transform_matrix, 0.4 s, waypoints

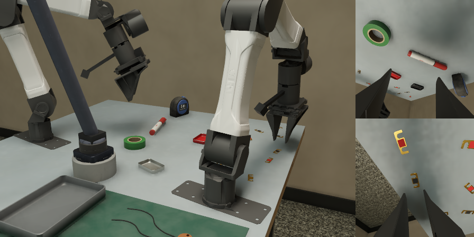R 377 -316 840, 15 -1 -99, 5 100 0, 29. L 252 111 925, 24 -37 -90, 82 58 -2, 75. Camera -491 -579 1173, 78 54 -31, 57 -82 0
right matrix: -0.988 0.051 0.146 0.377 0.050 0.999 -0.010 -0.316 -0.147 -0.003 -0.989 0.840; gripper: 0.029
left matrix: -0.527 0.816 0.238 0.252 0.728 0.578 -0.368 0.111 -0.438 -0.021 -0.899 0.925; gripper: 0.075

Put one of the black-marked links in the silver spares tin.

right matrix: -0.987 0.063 0.149 0.378 0.062 0.998 -0.012 -0.314 -0.150 -0.003 -0.989 0.813
left matrix: -0.519 0.821 0.239 0.252 0.732 0.571 -0.371 0.110 -0.441 -0.018 -0.897 0.925
